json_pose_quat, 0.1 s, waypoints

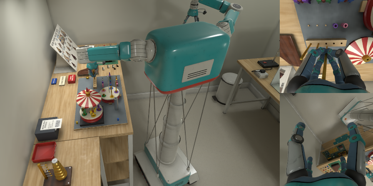R 448 -371 380, 0 0 -100, 0 100 0, 126, tips 0 -73 123, 72 0 123, 0 72 123, -72 0 123. L 486 442 93, 0 1 -100, -88 -48 0, 1, tips 0 7 123, 7 0 124, 0 -7 124, -7 0 123. Base. Camera -811 673 1010, 68 -33 -65, -42 -91 2
{"right": {"position": [0.448, -0.371, 0.380], "rotation": [0.002, 0.000, -1.000, 0.000], "gripper": 0.126, "thumb": [0.000, -0.073, 0.123], "index": [0.072, 0.000, 0.123], "middle": [0.000, 0.072, 0.123], "ring": [-0.072, 0.000, 0.123]}, "left": {"position": [0.486, 0.442, 0.093], "rotation": [0.002, -0.860, 0.510, 0.002], "gripper": 0.001, "thumb": [0.000, 0.007, 0.123], "index": [0.007, 0.000, 0.124], "middle": [0.000, -0.007, 0.124], "ring": [-0.007, 0.000, 0.123]}, "base": [0.000, 0.000, 0.000]}

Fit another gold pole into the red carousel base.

{"right": {"position": [0.447, -0.370, 0.380], "rotation": [0.001, 0.000, -1.000, 0.000]}, "left": {"position": [0.468, 0.450, 0.133], "rotation": [-0.002, -0.830, 0.557, 0.001], "gripper": 0.000, "thumb": [0.000, -0.001, 0.119], "index": [-0.005, 0.000, 0.116], "middle": [0.000, 0.005, 0.116], "ring": [0.004, 0.000, 0.116]}, "base": [0.000, 0.000, -0.001]}
